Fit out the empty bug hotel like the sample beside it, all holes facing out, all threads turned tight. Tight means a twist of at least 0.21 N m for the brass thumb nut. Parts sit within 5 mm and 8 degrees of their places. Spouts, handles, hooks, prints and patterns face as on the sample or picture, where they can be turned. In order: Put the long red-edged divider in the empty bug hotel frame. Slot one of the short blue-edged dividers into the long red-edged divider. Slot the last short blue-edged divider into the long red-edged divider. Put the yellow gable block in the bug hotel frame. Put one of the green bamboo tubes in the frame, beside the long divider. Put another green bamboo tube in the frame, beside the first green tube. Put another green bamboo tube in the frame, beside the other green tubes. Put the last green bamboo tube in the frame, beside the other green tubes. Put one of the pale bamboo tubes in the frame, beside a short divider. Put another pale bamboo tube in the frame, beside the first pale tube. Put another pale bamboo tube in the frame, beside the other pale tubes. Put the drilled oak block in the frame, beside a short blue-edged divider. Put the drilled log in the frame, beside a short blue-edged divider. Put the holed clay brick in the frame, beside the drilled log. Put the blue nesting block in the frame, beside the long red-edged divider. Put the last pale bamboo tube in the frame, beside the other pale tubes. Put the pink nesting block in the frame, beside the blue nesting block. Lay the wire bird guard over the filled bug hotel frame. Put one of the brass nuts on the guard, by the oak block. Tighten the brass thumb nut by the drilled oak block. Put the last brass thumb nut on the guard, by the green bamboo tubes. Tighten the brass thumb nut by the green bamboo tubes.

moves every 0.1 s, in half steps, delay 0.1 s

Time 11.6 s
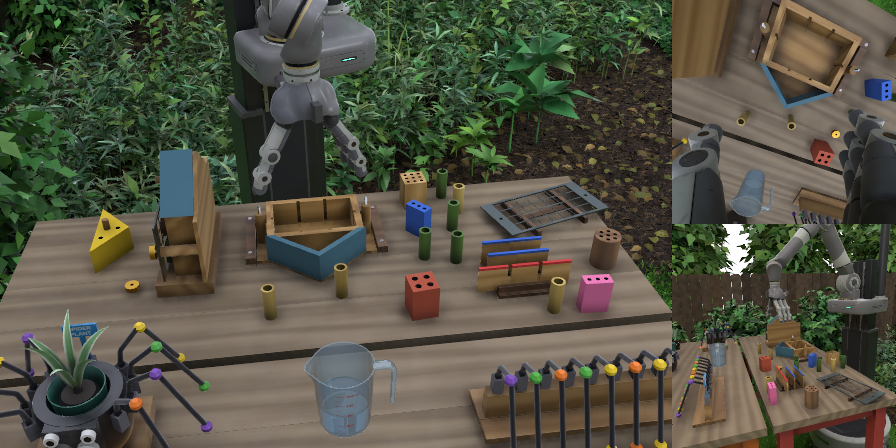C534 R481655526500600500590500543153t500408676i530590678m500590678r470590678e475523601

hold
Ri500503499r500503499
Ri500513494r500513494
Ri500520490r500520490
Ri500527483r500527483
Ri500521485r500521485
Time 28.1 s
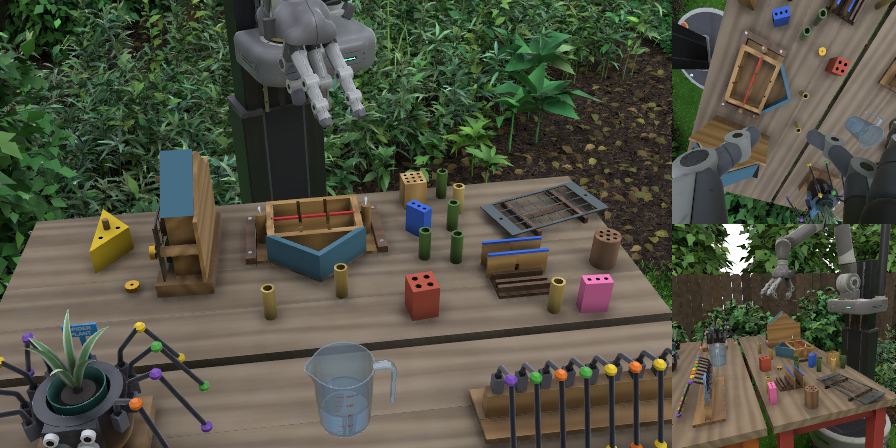C534 R483625535503600494548493413058t500458676i530625657m500539678r470625657e471513628

R510492501500492500500t500512500m500488500
R519502500500484500500t500502500m500498500
R531514499500474500500t500505499i500497503m500493498r500496503
R548534497500456500500t500502500i500499500m500499500r500499500e502506475
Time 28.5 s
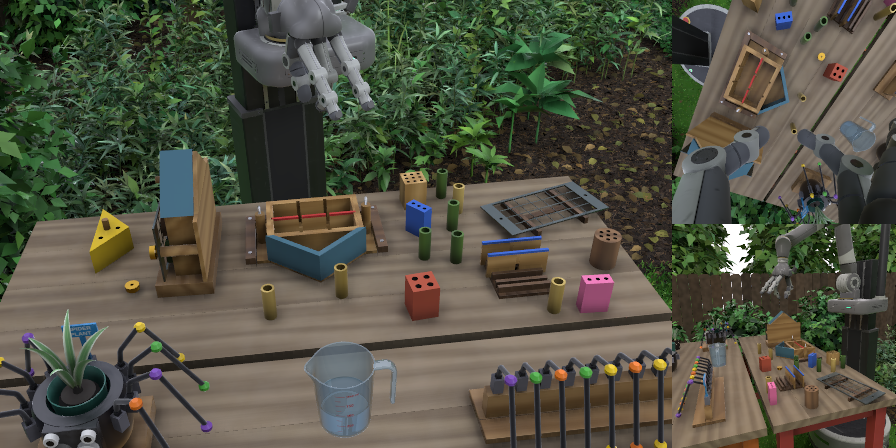C534 R486624535504600494557493418036t500469676i530625657m500528678r470625657e472513628

R565552498500442500500t500505499i500498501m500494499r500499501
R573558498500436500500t500502500i500501499m500499501r500503498
R577558497500434500500t500502500m500497500r500501500
R575558498499434498500t500507499i500502498m500491498r500494505
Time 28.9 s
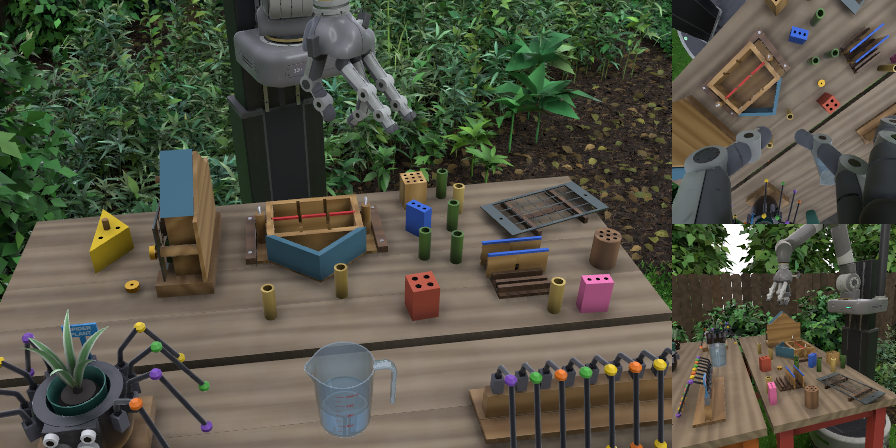C534 R501635535506600497587494451028t500472675i530620661m500524677r470625657e475516617

R575558498499434498500t500501500i500504497m500499500r500499500
R574558497499434498500t500505499i500501499m500493498r500498501
R574558497499434498500t500498501i500505496m500505502r500504497
R574558497499434498500i500505496
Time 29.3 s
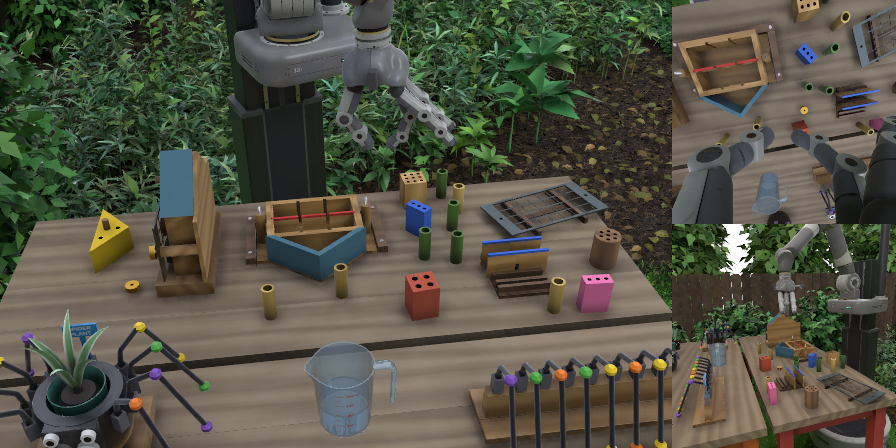C534 R518649534507600500600493501019t500476675i530621661m500518676r470622659e479522604

R575558498499434498500t500498501i500504496
R575556498499436498500
R574556497500436500500i500502498m500501500
R574558497500434500500
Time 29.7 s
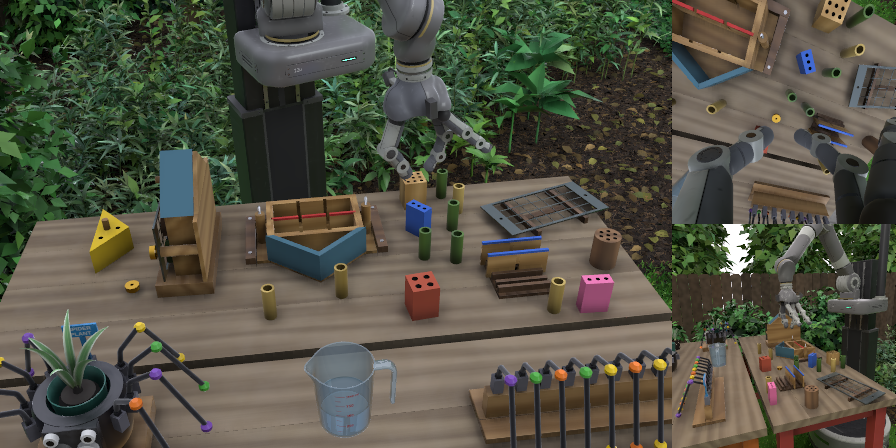C534 R535662534506600504586493550026t500474676i530622660m500523678r470625657e486531591

R575558498499434498500i500504496
R575558498499436498500
R575556498499436498500
R575558498499434498500i500502498
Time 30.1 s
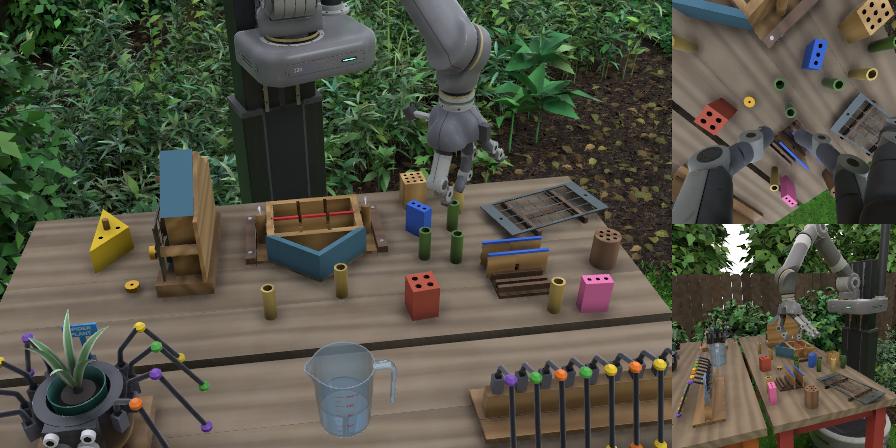C534 R552675533503600507550493586026t500474676i530622659m500524678r470624657e495545579

R574556497499436498500
R567550499499442498500i500503497
R557544499499452498500i500505496
R542536499499464498500i500503497
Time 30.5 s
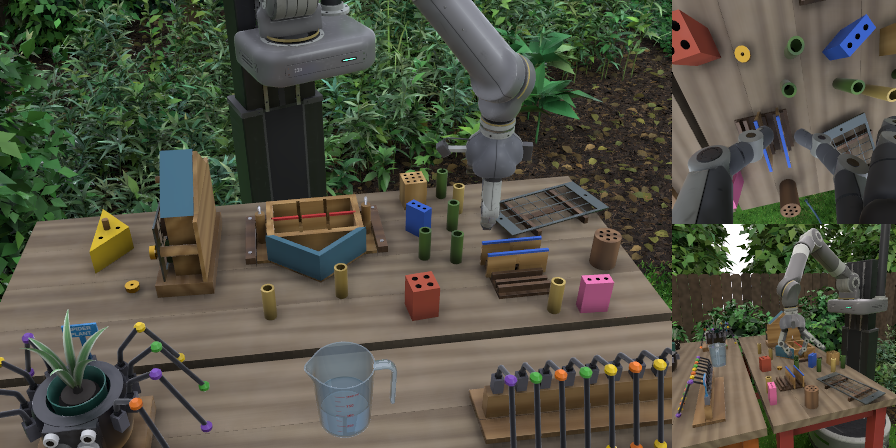C534 R567687533500600508505492600026t500474676i530621660m500524678r470624657e504559572

R528528499499476498500i500503497
R512516500499488498500
hold
hold
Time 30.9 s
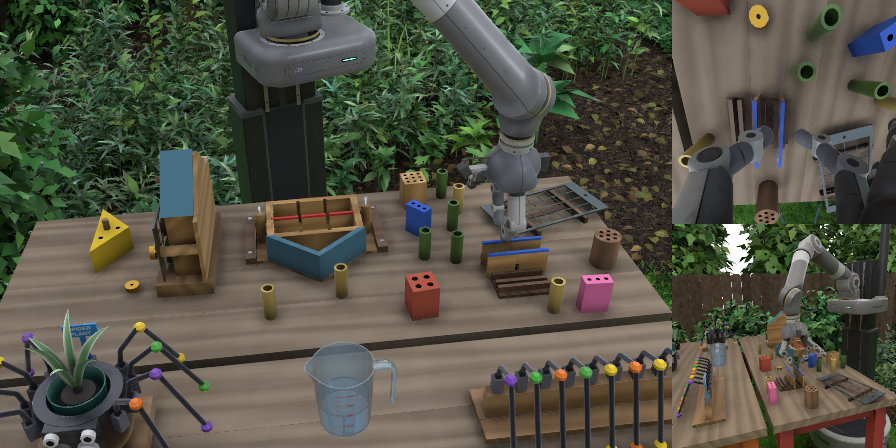C534 R573692533499600508489492599026t500474676i530625657m500524678r470624657e507563570

hold
R497516499t500504500m500496500
R497530499498502501500t500505500m500495500
R497532499t500505500m500495500
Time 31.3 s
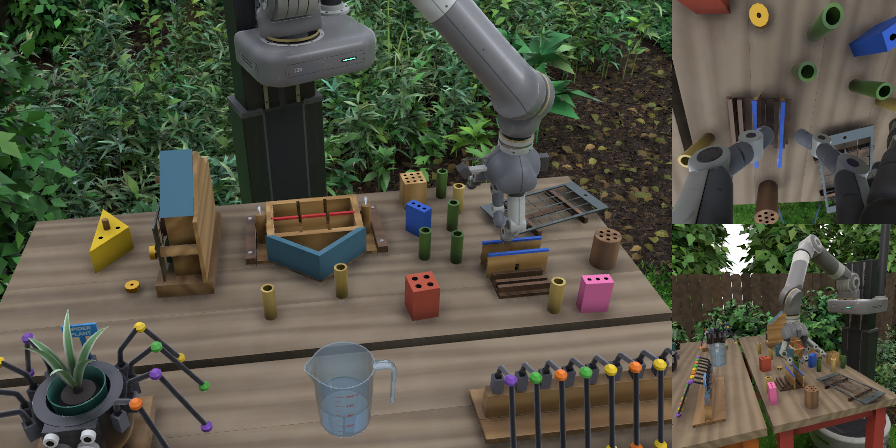C534 R572694533499600507490493599023t500476676i530625657m500522678r470624657e508565570

R500524500t500505500m500495500
R498518501t500505500m500495500
R499514498t500505500m500495500
Rt500505500m500495500
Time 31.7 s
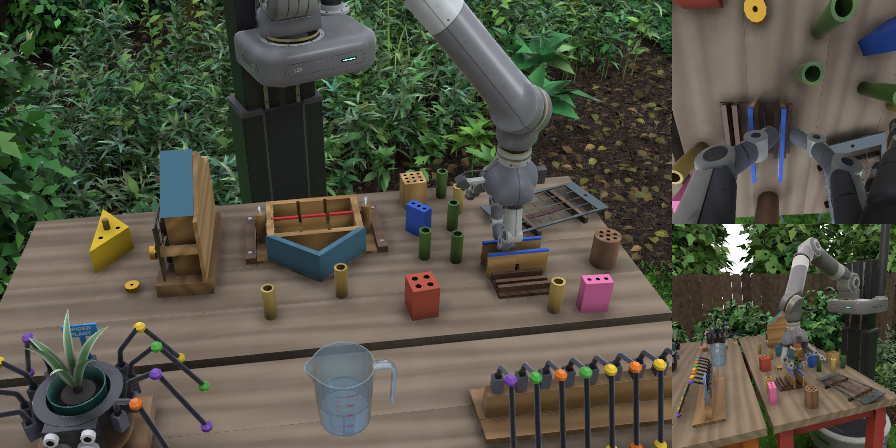C534 R572700533499600507490493599011t500482676i530625657m500516678r470624657e509567569

R500502500t500505500m500495500
Rt500505500m500494500
Rt500501500m500498499
Rt500504498i500498502m500492496r500499501
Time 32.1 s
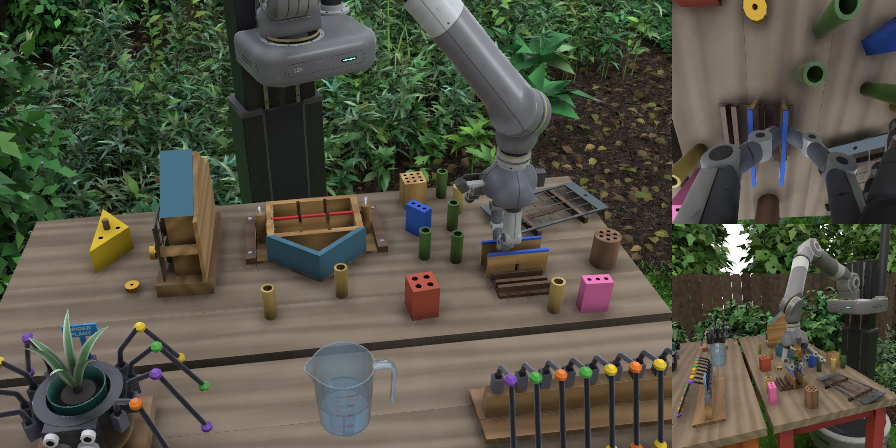C534 R572700533499600507490493599003t500486676i530625657m500512679r470624657e509568569

Rt500508496i500493506m500486493r500495504
R500496500t500511495i500493506m500482492r500491507
R498480501i500492506m500483492r500492506
R497460502i500492506r500492506
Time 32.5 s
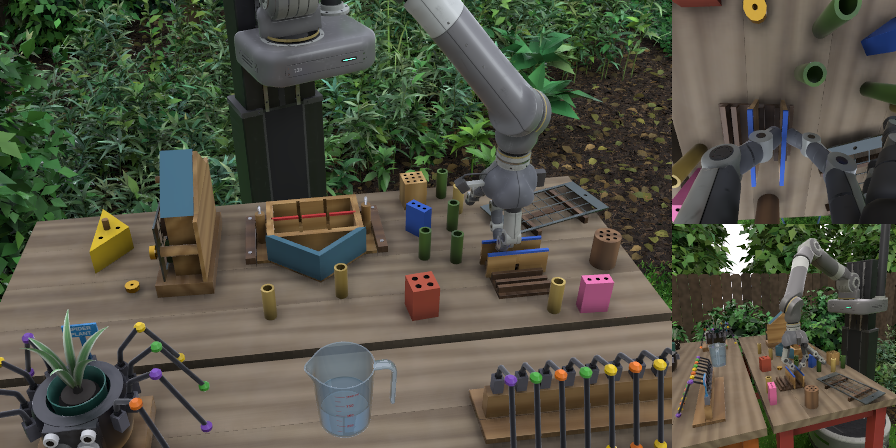C534 R572700533499600507490493599001t500487675i530619662m500511678r470618663e508566569

R491442504500504500500i500492506r500492505
R480434506500510500500i500492505r500492505
R466438510500516500500i500492505r500492505
R452450515500520500500i500492505r500492505
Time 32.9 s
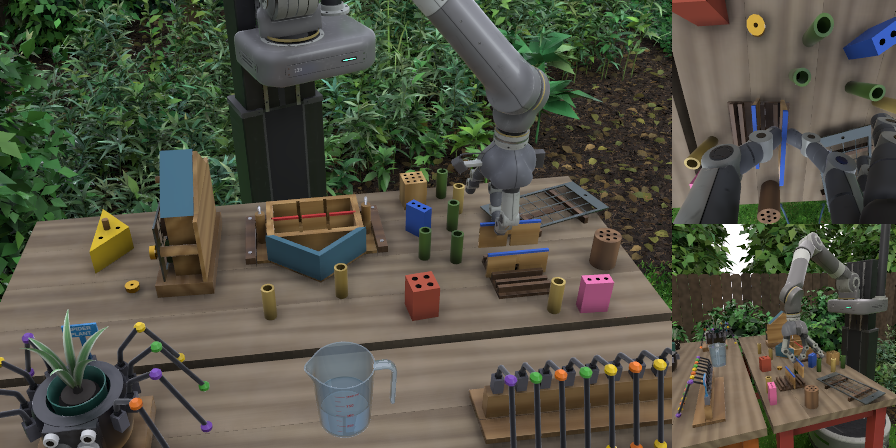C534 R569687534500600506495494600000t500487675i530608669m500511678r470608669e503555573

R438466519500526500500i500492505r500492505
R429480523502532499500i500493504r500492504
R421488525503536501500
R417490526501538502500
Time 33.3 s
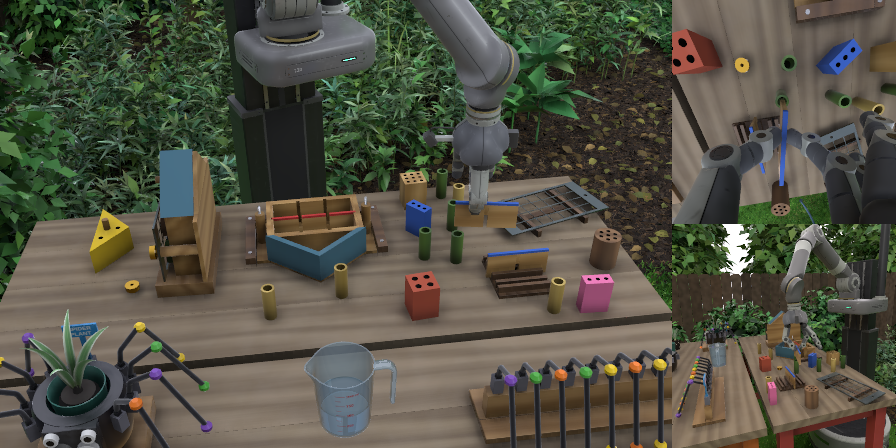C534 R554680538502600506517494598000t500487675i530600675m500511678r470598675e493544579

R417490526501538502500i500498501r500497501
R417488526500536500500
R415490527500536500500
R416490529503536501500
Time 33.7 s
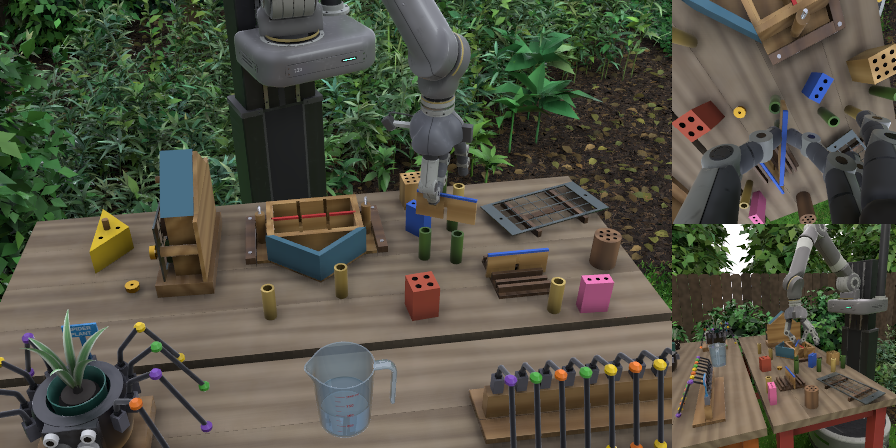C534 R536678544503600505545494589000t500487675i530598675m500511678r470595676e484534587

R418488528503538501500
R418490525501538502500
R418492528501536502500
R419496527500536500500
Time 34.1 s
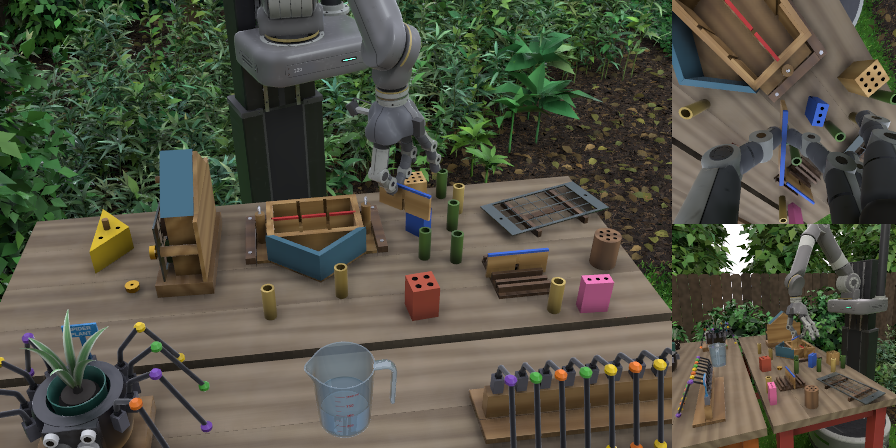C534 R517675550505600504569494572000t500487675i530598676m500511678r470595676e476527595

R418504525500536500500
R417512526503536501500
R417516526501536502500
R417516526501536502500
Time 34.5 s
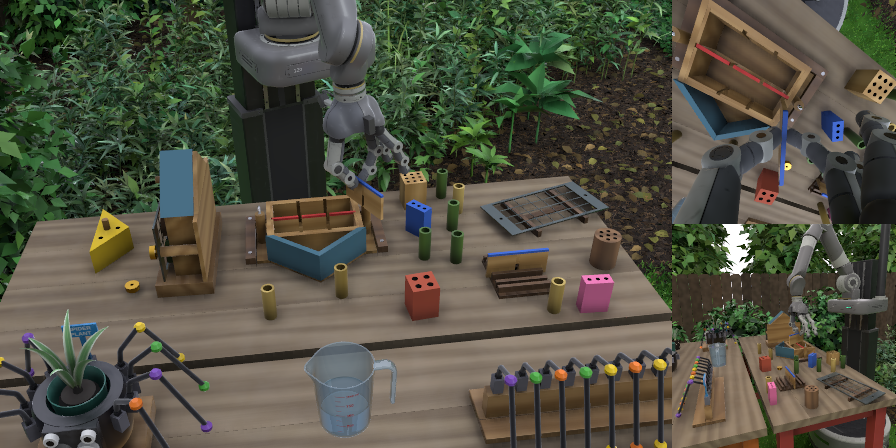C534 R498677556506600503587493550000t500487675i530598676m500511678r470595676e469524600

R418516528501538502500
R419516527500536500500
R429516523500532500500
R441514520501526502500
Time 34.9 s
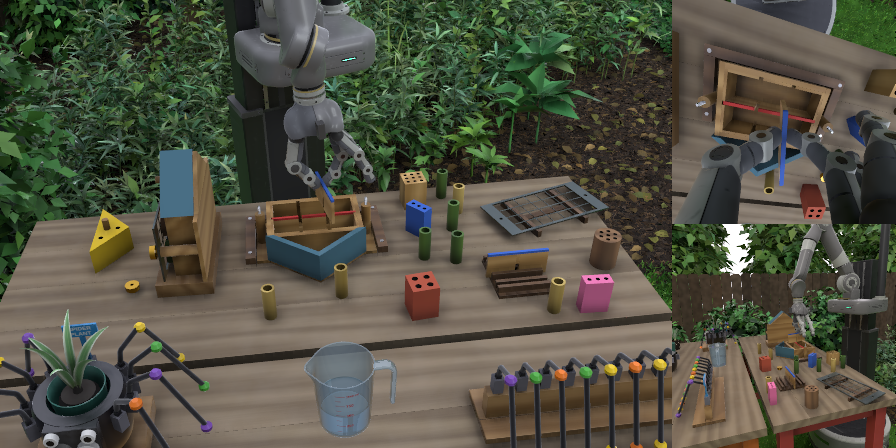C534 R480681562507600502597493523000t500487675i530598676m500511678r470595676e463523602

R459516515501518502500
R472516509498512501500
R486510504
R497502502501502502500
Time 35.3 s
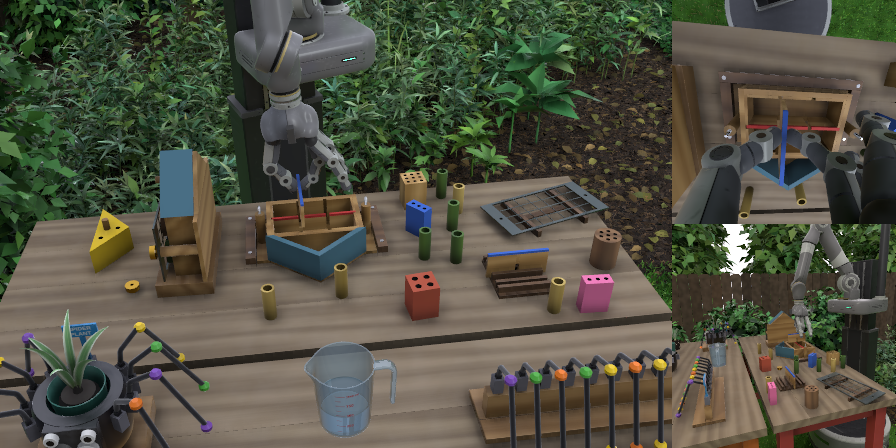C534 R472684565507600501599493511000t500487675i530597676m500511678r470595676e460524601

hold
hold
R499500498499500498500
R500504500495500496500
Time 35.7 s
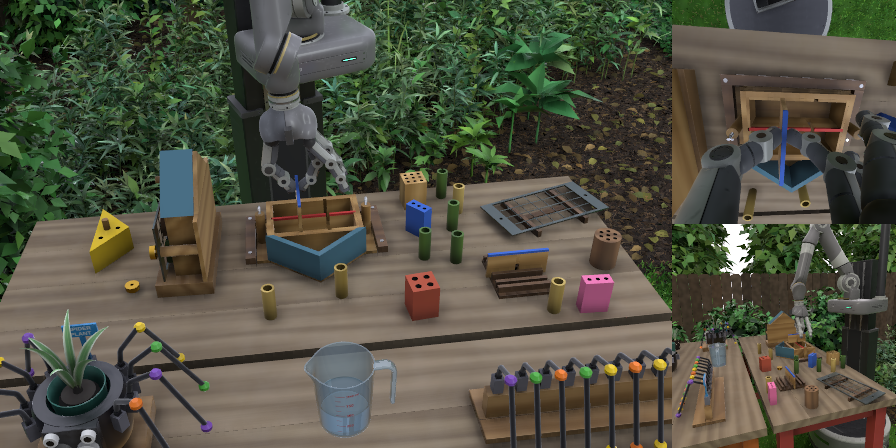C534 R472684565506600501599494510000t500487675i530597676m500511678r470595676e460524601

R499508503492498496500
R499510503495498496500
R499510503
R501508502
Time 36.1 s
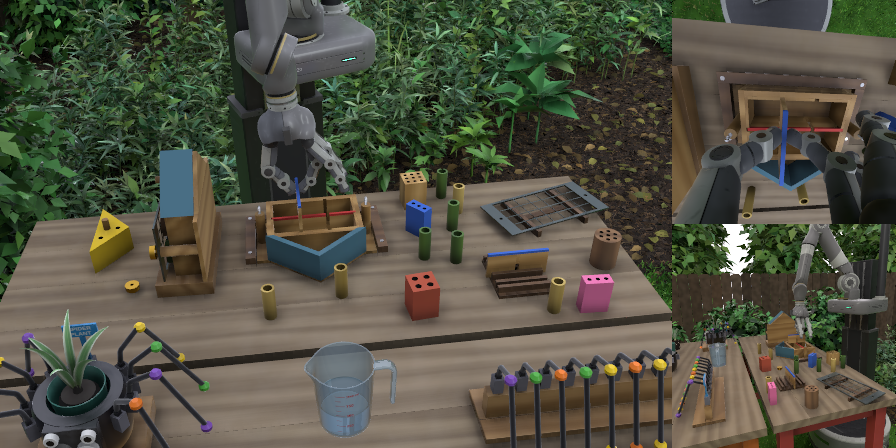C534 R472686565509600497599491511000t500487675i530597676m500511678r470595676e457524600

R501506504
R499508503
R499510498503500501500
R501510494504500499500
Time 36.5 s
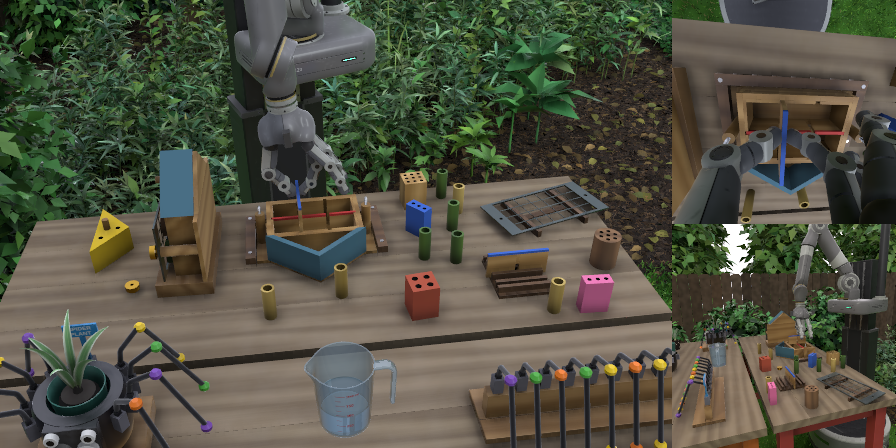C534 R472688566509600498599491511000t500487675i530597676m500511678r470595676e457526598

R502510496504500499500
R499510498504500502500
R498510497504500502500
R501510497
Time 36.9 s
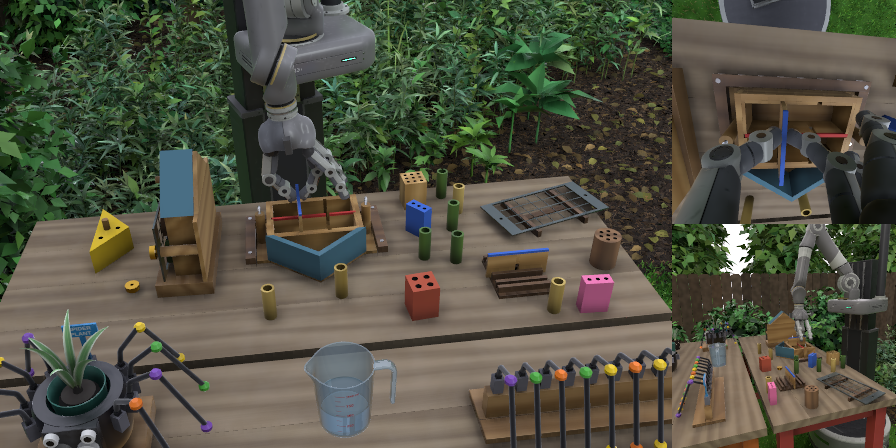C534 R472690565508600501599492511000t500487675i530597676m500511678r470595676e458528594

R500510500
R500510500
R500510500
R500512500
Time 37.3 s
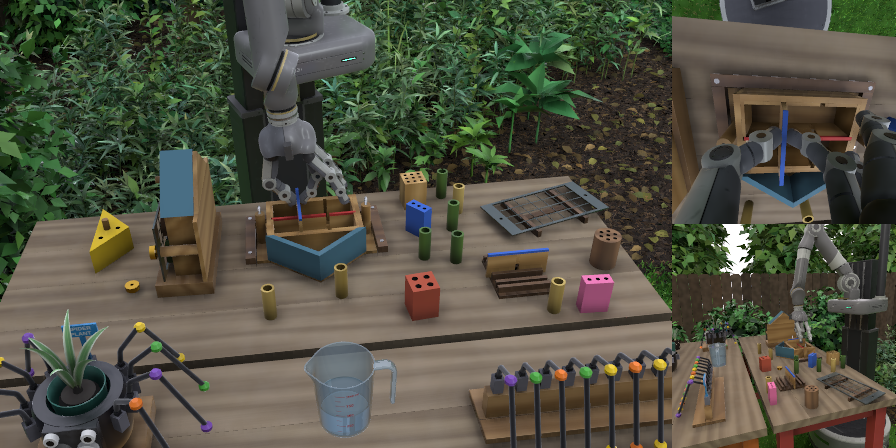C534 R472693565508600502599492511000t500487675i530597676m500511678r470595676e458530592

R500512500501500497500
R500510500499500496500
R499510498498500494500
R500510500500500493500
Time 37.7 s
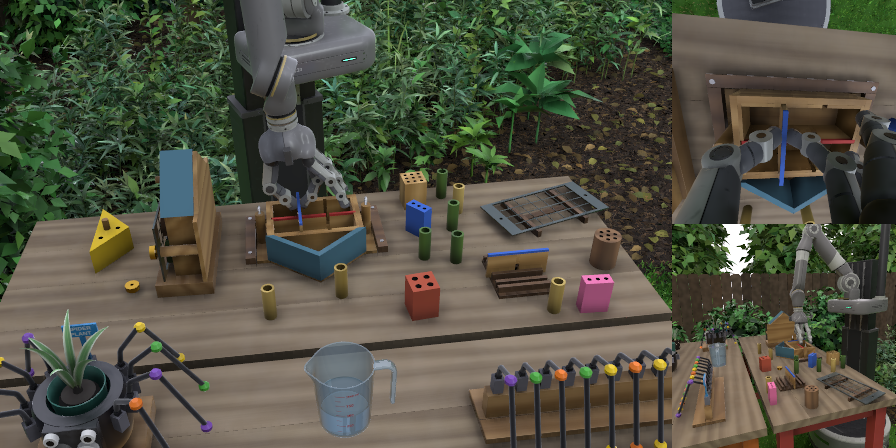C534 R472695565510599502599489511000t500487675i530597676m500511678r470595676e454532589

R499510498501500494500
R499512498501500494500
R500512500
R500512500499500496500
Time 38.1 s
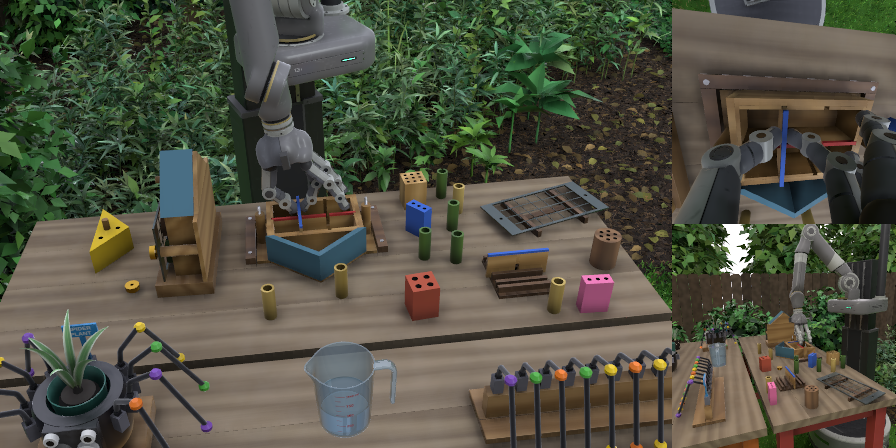C534 R472698565515599502598485510000t500487675i530597676m500511678r470595676e449535587

R500510500501500494500
R500510500
R500508500
R500504500
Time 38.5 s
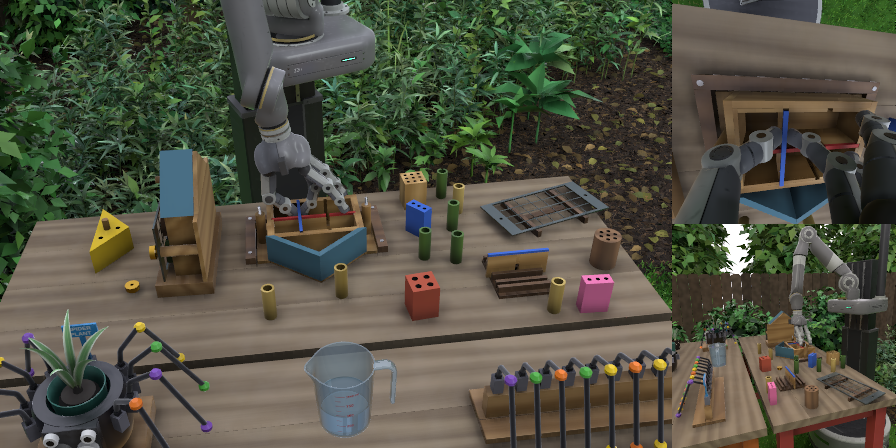C534 R472700565517598503598483510000t500487675i530597676m500511678r470595676e446537586

hold
hold
Rt500509496m500487494
R500496500t500503499m500495498
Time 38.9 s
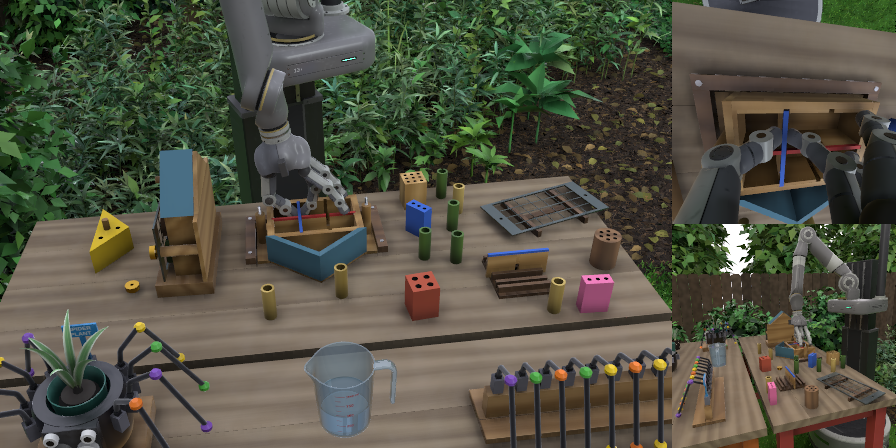C534 R472700565517598503598483510000t500487675i530597676m500511678r470595676e446537586

R500482500t500499500m500501500
R503466501t500498500m500502500
R508462497500498500500t500497500m500502500
R514466496500494500500t500496500m500503500
